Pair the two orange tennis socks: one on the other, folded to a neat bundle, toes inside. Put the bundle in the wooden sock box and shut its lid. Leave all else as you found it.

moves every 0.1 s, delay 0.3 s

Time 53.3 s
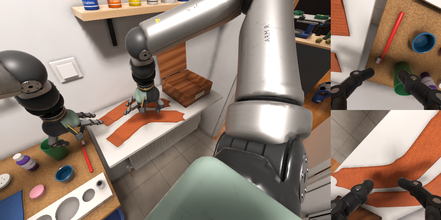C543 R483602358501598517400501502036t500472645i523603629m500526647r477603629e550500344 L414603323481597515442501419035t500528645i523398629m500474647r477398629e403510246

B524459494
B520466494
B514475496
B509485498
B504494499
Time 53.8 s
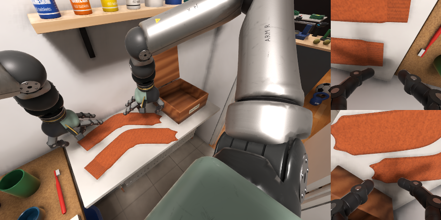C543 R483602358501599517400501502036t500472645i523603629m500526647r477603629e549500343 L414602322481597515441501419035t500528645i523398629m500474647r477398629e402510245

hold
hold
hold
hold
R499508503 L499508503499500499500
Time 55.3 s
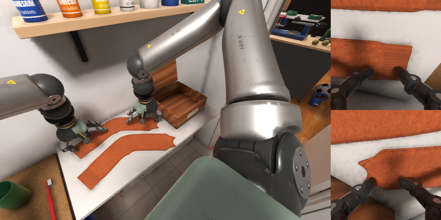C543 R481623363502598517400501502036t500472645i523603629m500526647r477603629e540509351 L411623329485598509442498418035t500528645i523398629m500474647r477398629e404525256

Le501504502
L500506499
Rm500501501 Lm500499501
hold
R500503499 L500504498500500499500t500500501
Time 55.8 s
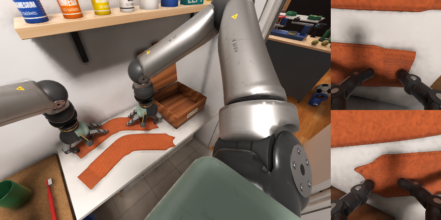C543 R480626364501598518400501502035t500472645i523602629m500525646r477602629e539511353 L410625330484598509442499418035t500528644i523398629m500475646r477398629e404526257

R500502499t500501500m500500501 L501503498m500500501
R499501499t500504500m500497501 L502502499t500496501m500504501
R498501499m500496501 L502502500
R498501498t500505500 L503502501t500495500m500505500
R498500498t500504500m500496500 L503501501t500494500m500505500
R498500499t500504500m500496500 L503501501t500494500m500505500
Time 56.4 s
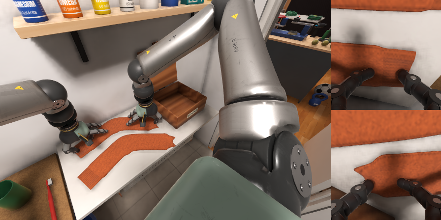C543 R480626363501598518400501502032t500473645i523602629m500523646r477602629e539511352 L411625330485598509442499418033t500527645i523398629m500476647r477398629e404526257

R498501499t500504500m500496500 L503501501t500494500m500505500
R497501498t500504500 L503501501t500494500m500505500
R497500498t500504500m500497501 L502501501t500494500m500505500
R497500498t500504500m500497501 L502501501t500495500m500505500
R497501499t500504500m500497501 L502501501t500495500m500505500
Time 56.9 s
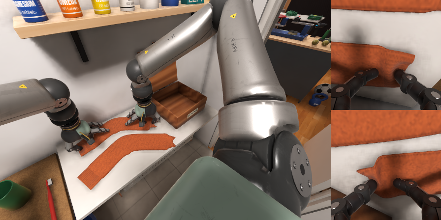C543 R479626363501598518400501502022t500478645i523602629m500518646r477602629e537510352 L412625331485598509442499418020t500520645i523398629m500482647r477398629e405526258

R497501499t500504500m500496500 L502501501t500495500m500505500
Rt500504500m500496500 L502501500t500495500m500505500
R499500499t500504500 L502501500t500495500m500505500
Rt500504500m500497501 Lt500495500m500506500
Rt500504500m500496500 Lt500495500m500506500
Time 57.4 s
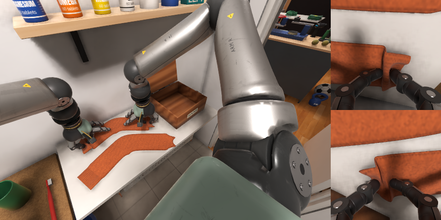C543 R477626363501598518400501502012t500483645i523602629m500512646r477602629e536510352 L413625332485598509442499418007t500514645i523398629m500489647r477398629e406526259

R500501498t500504500 Lt500495500m500506500
Rt500505500m500495500 Lt500495498m500508497
Lt500486493i500504503m500521489r500504503
R500501499t500505500m500496500 Lt500478488i500506505m500533480r500506505
Rt500505500m500499500 L500502498t500475486i500506505m500535477r500506505
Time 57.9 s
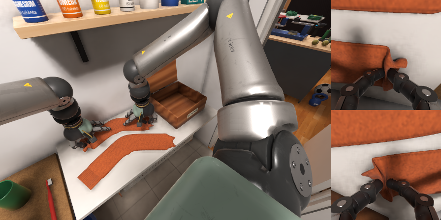C543 R477626363501598518400501502003t500487645i523602629m500508646r477602629e535510352 L413625333485598509442499418001t500511646i523398629m500492648r477398629e406526259

Rt500504500 Li500506505r500506505
Rt500509496i500498502m500486494r500498502 Li500506505r500506505
Rt500517491i500494505m500474486r500494505 Li500507505r500507505
R501496497499500500500t500523487m500466478 L502495496499500499500i500507504r500507504
R504486494498500500500i500494505r500494505 L504485493499500498500i500507504r500507504
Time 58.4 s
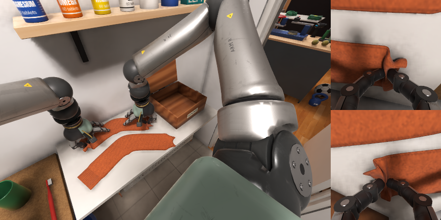C543 R477625363501598518400501502001t500489646i523602629m500508647r477602629e535510352 L413625333485598510442499418000t500510646i523405635m500493647r477405635e406526259

R506475491497500500500i500494505m500467479r500494505 L507476490499500498500i500507504r500507504
R508469488497499500500t500517491i500494505m500475486r500494505 L509470486498499497500i500507504r500507504
R511471484496499500500t500511495i500493505m500483492r500493505 L512473480497499497500i500507504r500507504
R515476481495499500500 L516478476498499496500i500507503r500507503
R518485477495499500500t500513494m500481491 L519487473497499496500e492490488
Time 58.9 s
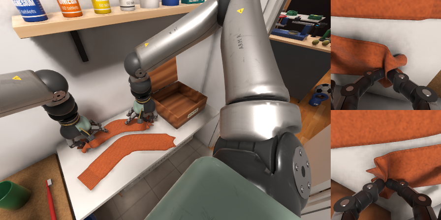C543 R479617360501599514400501502000t500489646i523594637m500507647r477594637e542506349 L416616328488599507443499418000t500510646i523416642m500493647r477416642e405521255

R520494472496499500500t500512495i500497502m500483492r500497502 L520494470497499497500e493491489
R520501473496500500500 L520501471498499497500e495491490
R517505477497500499500 L517505475498499497500e496494492
R514508480497499499500 L514508479498499497500e495500495
R512510483497499500500 L512511481498499497500
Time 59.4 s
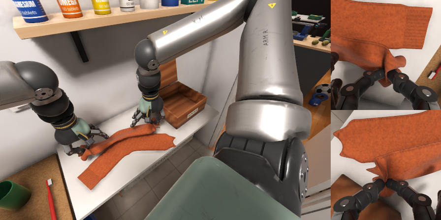C543 R489611347500600505400500500000t500489646i523588641m500507647r477588641e555506347 L426611314494600503444499417000t500510646i523423645m500493647r477423645e401515248

R511511485497500500500i500501499r500501499 L511512483498500497500
R510511486497500499500 L510511485498500498500
R507507489t500508496i500503498m500487494r500503498 L507507489t500480489i500497499m500529482r500497499
R503502494t500497498i500508494m500502498r500508494 L503503495500500499500t500497496i500487493m500509493r500487493
Rt500485500i500511492m500517500r500511492 Lt500514499i500480489m500486499r500480489
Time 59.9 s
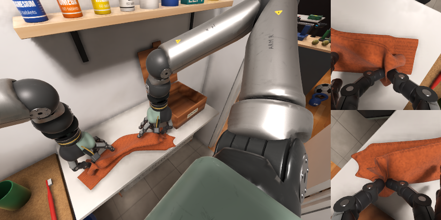C543 R495616338501600500400501499000t500489646i523587641m500507647r477587641e560509348 L433616305499600499445499417000t500510646i523423645m500493647r477423645e398517246

Rt500482499i500510493m500521500r500510493 Lt500519500i500481489m500479500r500481489
Rt500483500i500510492m500520501r500510492 Lt500522500i500485489m500476500r500485489
Rt500490500m500511500 Lt500513500i500493494m500486500r500493494
Ri500503497m500504500r500503497 Lt500505500m500495500
Li500497497r500497497
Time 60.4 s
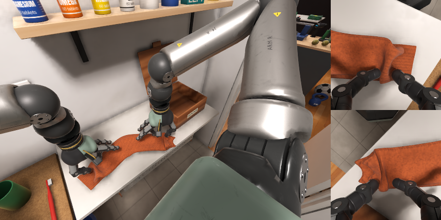C543 R496617337501600499400501499031t500475645i523600632m500524647r477600632e560510348 L434617304500600499445499417030t500525645i523401633m500476647r477401633e397518246

Lm500501500
Ri500503497r500503497 Lm500501500
Li500497497r500497497
Lr500496496
hold
R503501498500500503500t500499500m500501500 L498494496
R508503496501501506500 L494486492t500501500
R509507495501501506500 L489481485m500499500
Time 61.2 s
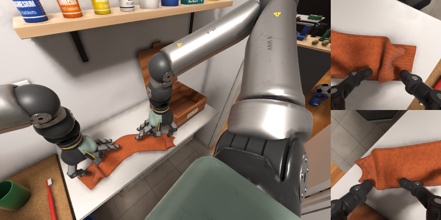C543 R496617337501600499400501499040t500470645i523600631m500528647r477600631e560510348 L434617304500600499445499417040t500530645i523400632m500472646r477400632e397518246

R507512495 L482479476
R503515496500500501500 L476483471e485487469
R500516497 L473489470500501500500
R500512499 L478493474
L485495481
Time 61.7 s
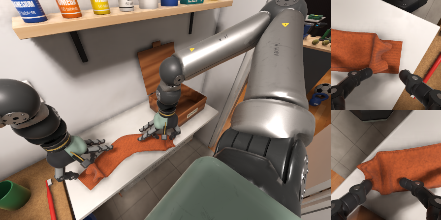C543 R499621336494600500400494500041t500470645i523601631m500529647r477601631e568517349 L427609296500600499445499417041t500530645i523400632m500471646r477400632e390512234

R501501499 L492497488
hold
hold
Rt500498500
hold
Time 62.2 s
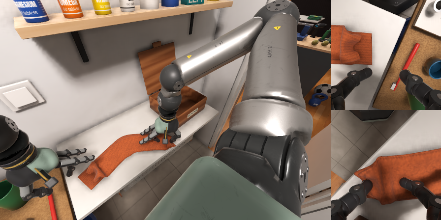C543 R499625336494600500400494500041t500470645i523601631m500529647r477601631e567518350 L419606287500600500444499417042t500530645i523400632m500471646r477400632e386511225

Rt500498501
hold
Rt500498501
hold
Rt500501501i500502498m500497500r500502498
R499500499t500504500m500495500
R498500499
R497501499t500505500m500495500
R496500499t500505500m500495500
R496500498m500495500
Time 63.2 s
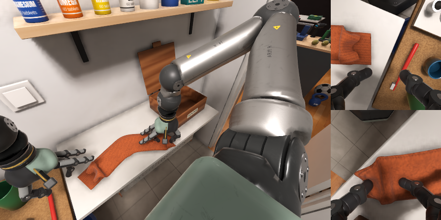C543 R499625336494600500400494500036t500472645i523600632m500526647r477600632e566518350 L419606287500600499444499417042t500530645i523400632m500471646r477400632e386511225

R497500498t500504500m500495500
R497500499t500504500m500495500
R497500499t500504500m500495500
R497500498t500504500m500495500
R497500498t500504500m500495500
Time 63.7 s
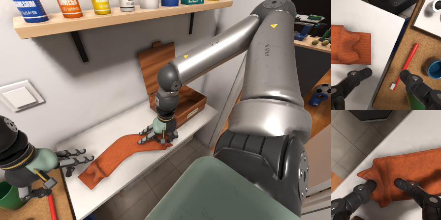C543 R497625336494600500400494500024t500477645i523600632m500519646r477600632e564517350 L419606287500600499444499417042t500530645i523400632m500471646r477400632e386511225

R497500499t500504500m500495500
R497500499t500504500m500495500
R497500499t500504500m500495500
Rt500504500m500495500
R499501498t500504500m500496500
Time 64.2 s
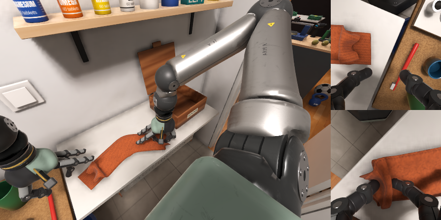C543 R495625336494600500400494500013t500482644i523600632m500513646r477600632e562516351 L419606287500600499444499417042t500530645i523400632m500471646r477400632e386511225

Rt500504500m500495500
Rt500504500m500495500
Rt500504500m500495500
R501501499500500500500t500505500m500500499
Rt500506500
R500498498t500507497i500502498m500489495r500502498
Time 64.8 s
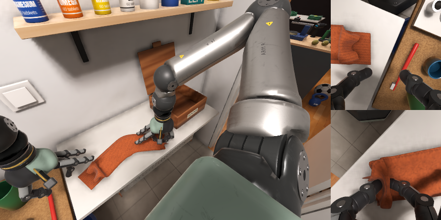C543 R494625336493600500400493500005t500486645i523600632m500509647r477600632e561516351 L419606287500600499444499417042t500530645i523400632m500471646r477400632e386511225

R496489498500498500500t500513493i500499501m500476489r500499501
R490479497500496500500t500520488i500496503m500466480r500496503
R485471496500494500500i500494505m500467480r500494505
R481468495500493500500i500493505r500493505
R477469495500493500500i500493505r500493505
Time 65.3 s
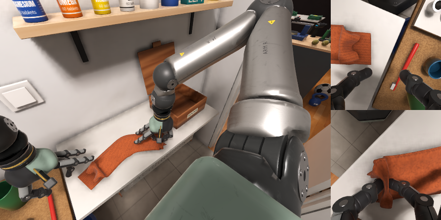C543 R493621335493600500400493497002t500488645i523598633m500508646r477598633e561513349 L419606287500600499444499417042t500530645i523400632m500471646r477400632e386511225

R472473495500493501500
R467479494500492501500i500494504r500494504
R466489494500492501500i500495503r500495503
R465504493499492502500e465503507
R468515494499492502500i500497501e467516514
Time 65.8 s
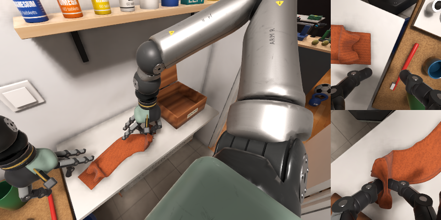C543 R479606334493600499402493483001t500488645i523589640m500507646r477589640e551502345 L419606287500600499444499417042t500530645i523400632m500471646r477400632e386511225

R472520495499493503500i500497501r500497501e469516511
R478519496500495503500i500497502r500497501e474511507
R483517496500496502500i500495502r500497502
R488512497500497502500t500519490i500497502m500470482r500499501
R495505498t500509495i500506497m500484491r500507496
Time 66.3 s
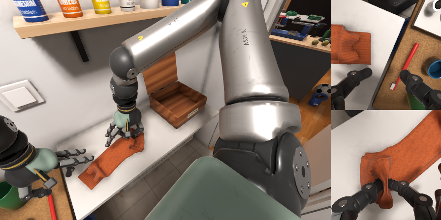C543 R463613331490599497405489471001t500488645i523583643m500507646r477583643e534506349 L419607286500600499444499417042t500530645i523400632m500471646r477400632e386510225

Rt500494499i500517490m500505499r500512493
Rt500488500i500518488m500515500r500518487
Rt500486501m500517501r500515489
Rt500489501i500509493m500514501
Rt500495501i500504496m500506501
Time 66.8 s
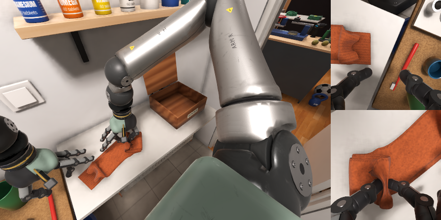C543 R459617331488599496406488468009t500485644i523594637m500511645r477593637e531507350 L419607286500600499444499417042t500530645i523400632m500471646r477400632e386511225

Rt500499500i500503497m500501500
R502495499
R505485500
R510476501500497500500
R519472503501491499500
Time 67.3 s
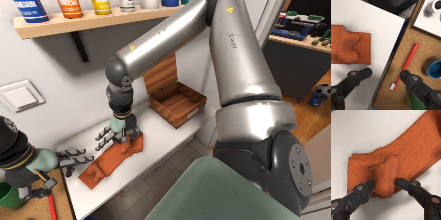C543 R460616331488599496406488468031t500475645i523602630m500523647r477602630e531507350 L419607287500600499444499417042t500530645i523400632m500471646r477400632e386511225

R529472506502484499500
R535477509502477498500
R539483510502472498500 L503501502
R541485510503470497500e538504494 L509504509501500500500
R542487510503470497500 L516508516502500499500
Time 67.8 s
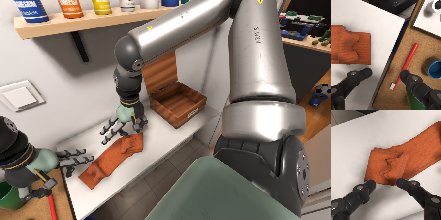C543 R471603334490599496416489447030t500475645i523602629m500523646r477602630e548502346 L419607287500600499444499417042t500530645i523400632m500471646r477400632e386511225

R542489510503470497500 L523512523503500498500
R542491510503470497500 L525515525504500498500
R543494510503469497500e533505488 L520518519503500498500e508511522
R542496510503471497500e530497481 L512518511502500499500
R540498509503472497500e527493478 L507519506
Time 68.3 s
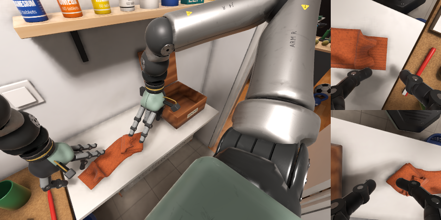C543 R494596339495600496458495410030t500475645i523602629m500523646r477602630e570506342 L428612297502600503444504417042t500530645i523400632m500471646r477400632e389515235

R534499507503476498500e522492478 L503519502
R526500505502482498500e515490480 L501519500
R517500503502489498500e506490486 L500515499
R508499501e501493493 L500508499
hold
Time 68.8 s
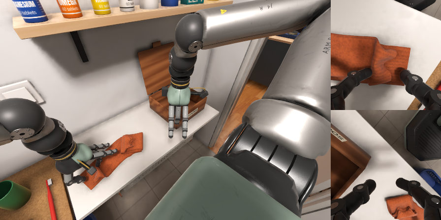C543 R513596344499600499503499400030t500475645i523602629m500523646r477602630e584505331 L432623301503600504444505417042t500530645i523400632m500471646r477400632e391521241

R500499499500500500500
hold
hold
Rt500499500m500501500
Rt500488504i500494505m500511503r500494505
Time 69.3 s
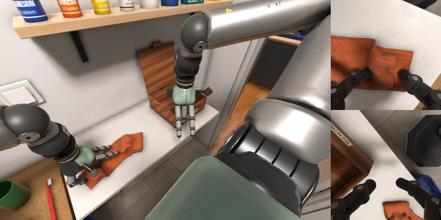C543 R515596345500600500508500400030t500475645i523602629m500523646r477602630e585504329 L432625301503600505444505417042t500531645i523400632m500471646r477400632e391522242

Rt500470505i500484512m500524504r500486511
Rt500455501i500477515m500541502r500476515
Rt500459497i500477513m500541498r500478513
Rr500483508
Rm500514496r500492503
Rt500493497
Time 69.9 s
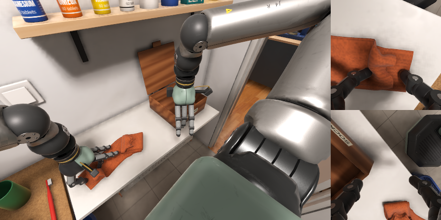C543 R515596345500600500508500400103t500439649i523582643m500560650r477582643e585504329 L432625301503600505444505417042t500531645i523400632m500471646r477400632e391522242

hold
Rt500497499
hold
L500501499
hold
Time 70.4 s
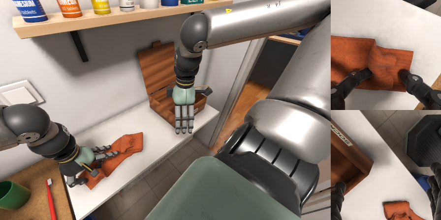C543 R515596345500600500508500400126t500425645i523575646m500574647r477574647e585504329 L432625301503600505444505417042t500531645i523400632m500471646r477400632e391522242

Lt500497500i500497497m500502500r500497498
L501501500t500495500m500505500
L502501501
L502501501t500495500i500497497m500505500
L502500501t500495500m500505500
L502500501t500495500i500497497
L502501502t500495500m500505500
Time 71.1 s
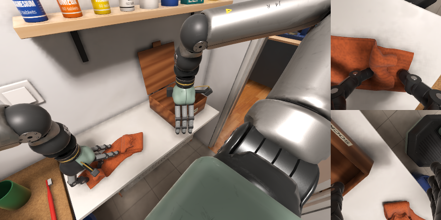C543 R515596345500600500508500400126t500424645i523575646m500574647r477574647e585504329 L432625301503600504444505417035t500527645i523400632m500475646r477398630e391522243

L502500501t500495500m500505500
L502500501
L502501501t500496500m500505500
L502501501t500496500m500505500
L502501501t500496500m500505500
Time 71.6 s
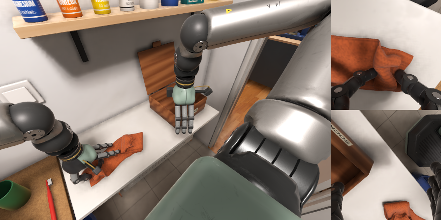C543 R515596345500600500508500400126t500424645i523575646m500574647r477574647e585504329 L433625303503600504444505417023t500521645i523401632m500481646r477398629e392522244

L502500502t500496500m500505500
L502500502t500496500m500505500
L502501501t500496500m500505500
Lt500496500m500505500
Lt500496500m500505500
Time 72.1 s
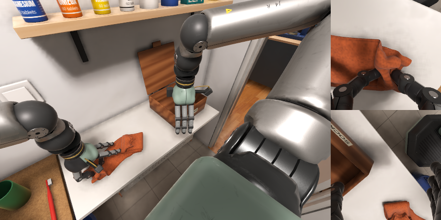C543 R515596345500600500508500400126t500424645i523575646m500574647r477574647e585504329 L434625304503600505444505417012t500517645i523401632m500486647r477398629e393523245

Lt500495500m500506500
Lt500495500m500507499
Lt500495500m500502499
Lt500499500m500504499
Lt500491496i500498498m500515493r500502502
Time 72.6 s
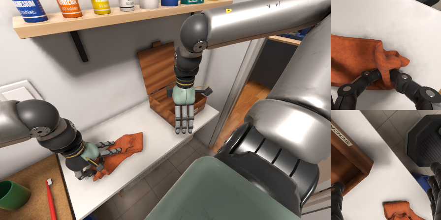C543 R515596345500600500508500400126t500424645i523575646m500574647r477574647e585504329 L434625305503600505444505417005t500513645i523401632m500490648r477398629e393523245

Lt500484492i500501500m500527486r500506505
Lt500478488i500504503m500535478
Li500505504r500506505
Li500504503r500506505
Li500502502r500506505
L500499499i500502501r500507505
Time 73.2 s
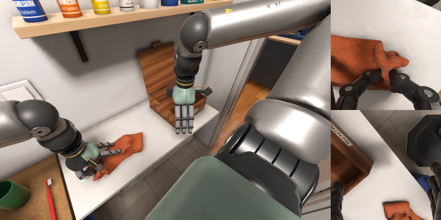C543 R515596345500600500508500400126t500424645i523575646m500574647r477574647e585503329 L434625304503600505444506417001t500511645i523407638m500492647r477403634e393523245

L503491501500503500500i500502501
L506482503501506500500
L509474506501508499500r500503502
L512468508500509499500i500497498r500503502
L515468512500510500500
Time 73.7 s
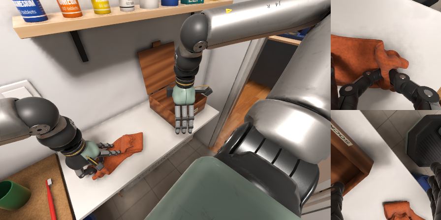C543 R515596345500600500508500400126t500424645i523575646m500574647r477574647e585503329 L436621305503600505441506420001t500511645i523414642m500492647r477411640e394521245

L518469515501511500500e521481509
L521473517501511500500e524483511
L524476519500511499500
L527485522500512499500
L528495523501513499500
